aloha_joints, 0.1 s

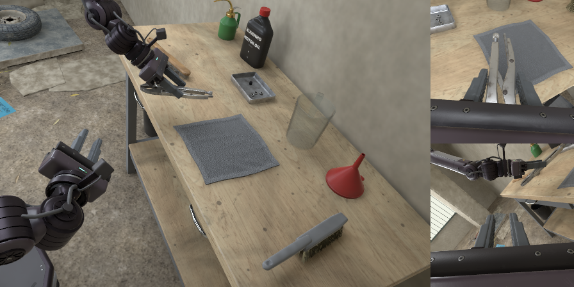R joints 65 17 -112 66 9 56 -80, 441 141 1075, -34 93 -10, 76 21 -62, 22. L joints 15 85 -69 97 19 -23 -86, 484 512 991, 78 20 -59, 27 -96 2, 44. Torso joints 930. Camera 770 -289 1600, -13 72 -68, 93 33 17
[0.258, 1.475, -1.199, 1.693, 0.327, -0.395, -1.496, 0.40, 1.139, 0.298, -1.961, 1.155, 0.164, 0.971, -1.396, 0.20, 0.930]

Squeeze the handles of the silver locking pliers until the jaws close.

[0.224, 1.546, -1.229, 1.754, 0.403, -0.201, -1.621, 0.35, 1.139, 0.299, -1.962, 1.156, 0.164, 0.970, -1.396, 0.20, 0.931]
